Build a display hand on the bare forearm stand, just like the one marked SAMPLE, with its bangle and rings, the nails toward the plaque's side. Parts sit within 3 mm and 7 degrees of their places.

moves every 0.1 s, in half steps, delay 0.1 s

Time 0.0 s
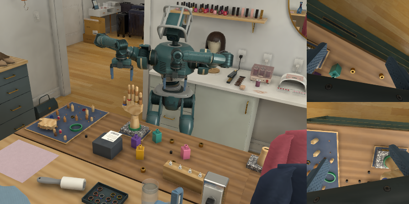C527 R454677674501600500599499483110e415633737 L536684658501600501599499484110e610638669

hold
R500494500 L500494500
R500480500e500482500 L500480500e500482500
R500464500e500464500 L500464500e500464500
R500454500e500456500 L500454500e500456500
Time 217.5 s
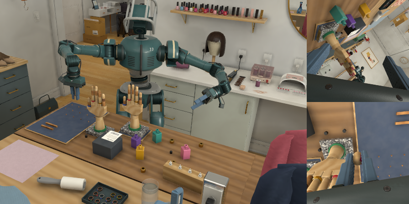C527 R398683616500600500409500542015e370632685 L561690617417537459504430428100e609671715

R535464505500558500500
R535466505500556500500
R535464505500556500500
R536466507502558499500
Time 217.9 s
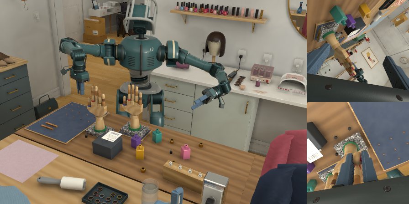C527 R406675617499600500435500576015e373628684 L560690617417537459504430428100e609671715

R538468505502558499500e522472495
R538468505500556500500
R538468505500556500500
R541470506500556500500
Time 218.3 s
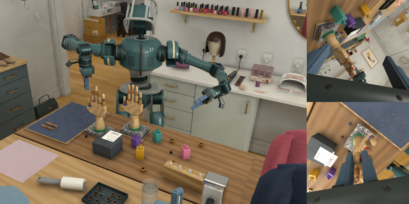C527 R413668618500600500468500595015e377624683 L561690617417537459504430428100e609672715

R541472506500558500500
R543476506500558500500
R545480508500556500500
R542494507500556500500
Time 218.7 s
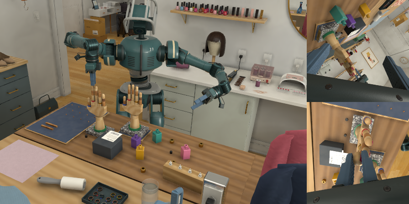C527 R424662619500600500516500599015e383618681 L561690617417537459504430428100e609672715

R536514507500556500500
R524520504500544500500
R511510501
R503502500500504497500
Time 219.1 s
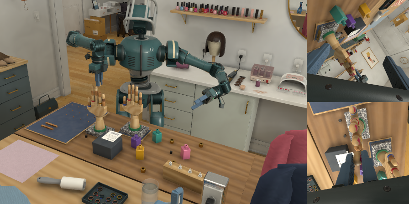C527 R429664620499600500544500590015e386617680 L561690617417537459504430428100e609672715

hold
R500500500500500500500
R500506500
R500516500
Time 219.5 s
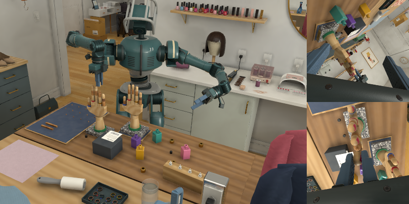C527 R429665620500600500545500589015e385618680 L561690617417537459504430428100e609672715

R500524500
R500526500
R500524500
R499522498
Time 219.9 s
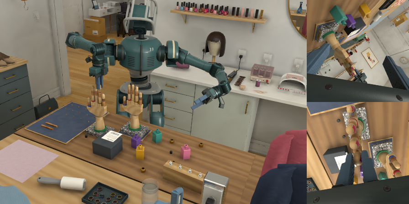C527 R429670620500600500545500590015e384620680 L561690617417537459504430428100e609672715

R499520498
R500518500
R500512500
hold
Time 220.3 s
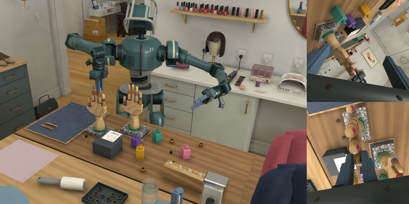C527 R429674620500600500545500590015e384621679 L561690617417537459504430428100e609672715

R500502500
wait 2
R500502500500502500514 L500500500500500500486
hold
R500502500500500500500
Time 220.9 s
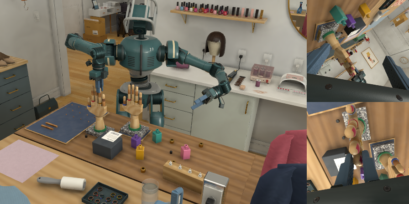C527 R429674620500600500545500589022e384621679 L561690617417537459504430428094e609672715

hold
R500484500 L500494513502502493500
R498456501 L497486538507508484500
R478436502 L483478555510512471500
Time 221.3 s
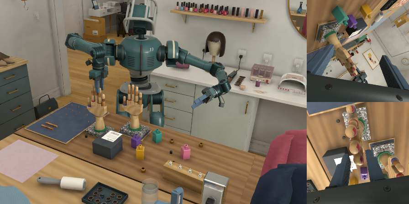C527 R429672620500600500545500589029e384621679 L560689619418541461500431427086e610671716

R444434501e486478524 L458478562513516462500
R416442501 L438478560513518459500
R400456501 L427484553510520458500
R395466500 L423488544506520459500
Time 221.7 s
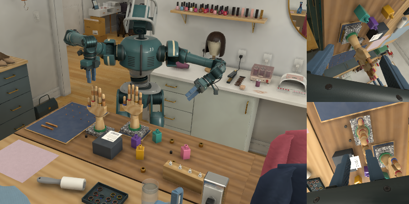C527 R416658620500600500545500589029e381617684 L551684633429565475473441424086e612664718

R395470500 L421490538503520459500
R393474501 L420492534500520459500e472480433
R392480503 L420494531496522460500
R390484501 L417496528491522461500
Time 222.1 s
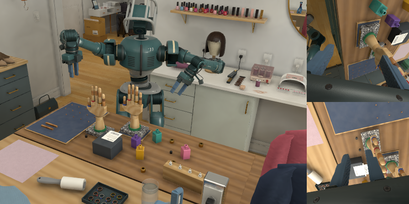C527 R392652621500600500545500589029e374618690 L533682641449585485445455430086e607661706

R392488500 L416498524490522462500
R402496499 L415500519485522463500
R420510500 L414500518481522464500
R449512500 L414502515480522465500
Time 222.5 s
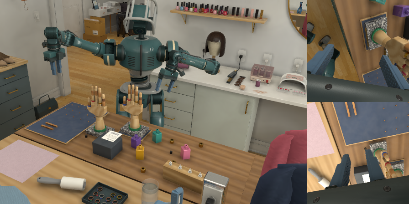C527 R370651622500600500545500589029e370620692 L515682647473595482423468445086e596657689

R479506499 L414504511476522468500
L412508509475524472500e408468440
L413510506471524474500e403464450
L412510502467524475500e401472457
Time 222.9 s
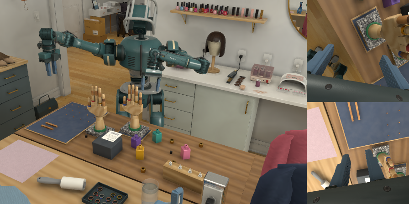C527 R366652622500600500545500589029e369622693 L493684650492593465408480467086e571648671

L409514499464524478500e397478465
L408518497464524480500
L408520494462524485500
L410526490459524487500
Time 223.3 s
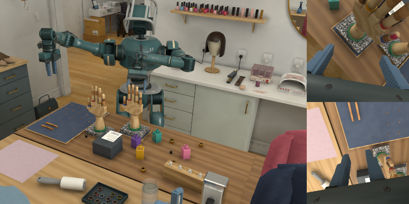C527 R366652622500600500545500589029e369622693 L473688650497581441401489489086e548644665

L410530488457526491500
L413534485457528494500
L415540481455526498500
L420548477454528501500
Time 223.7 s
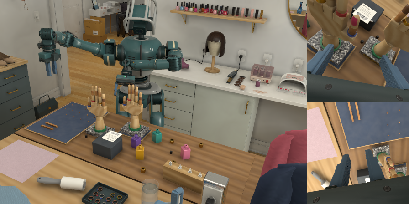C527 R366652622500600500545500589029e369622693 L454695647488557419401494511086e529646665

L427554474454528504500
Re500498500 L435560470452528508500e457556507
L444566468452530510500e475594507
L456564471455528511500e499608508
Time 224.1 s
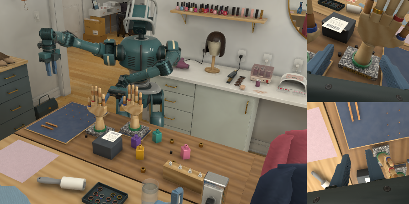C527 R366652622500600500545500589029e369621693 L439707641467525409406497533086e519658667

L471558474463524512500e510602512
L485544481473518509500e514572511
L495524491e511536507
hold
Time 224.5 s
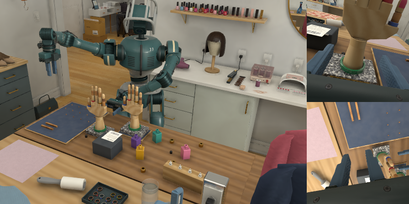C527 R366652622500600500545500589029e369621693 L434716638455504411411499545086e520673669

L503502497
hold
hold
L487500474500500500482e505516503
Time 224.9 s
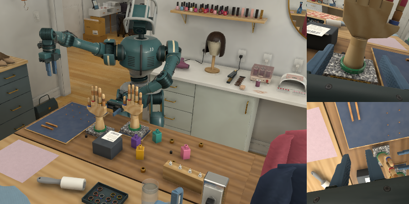C527 R366652622500600500545500589029e369621693 L434716637455504411411499545086e521674669

L473500447e505534509
L469500435e500530510
L471500439e493524511
R500500500 L477500452500502500500e493522511
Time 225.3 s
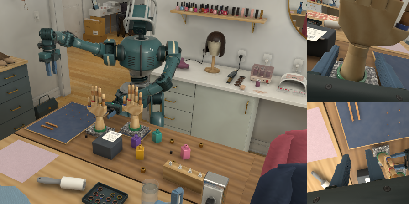C527 R366652622500600500545500589029e369621693 L428716625455504411411499545068e520680671

L484500467e493514508
L491502482
hold
L500500500
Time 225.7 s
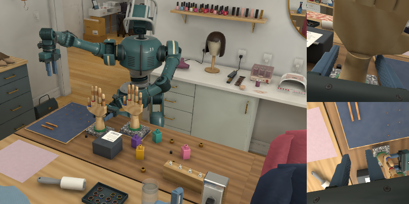C527 R366652622500600500545500589029e369621693 L426716620454504411411499546068e519682672

hold
L502500499500500500460
L500500500500500500460
L500500500500500500460
L500500500500500500460
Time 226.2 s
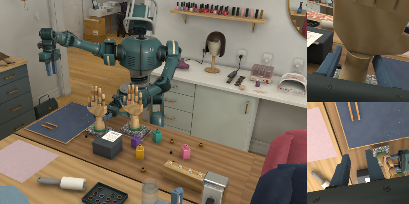C527 R366652622500600500545500589029e369621693 L426716620454504411411499546049e519682672

L500500500500500500460
L502500499500498500490
L502500499500498500490
L502496499500498500490
L502492499
